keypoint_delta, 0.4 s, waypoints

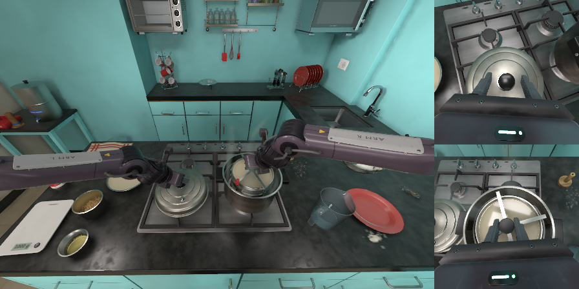R 144 478 453, -8 82 57, 99 0 15, 31. L -163 557 448, 22 82 53, 93 0 -38, 64. Base. Head 0 39. Camera 1570, 0 63 77, 100 0 0

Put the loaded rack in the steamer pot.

R500505498531499505470499496 L499517499501500500501500500 B500500500 E500500
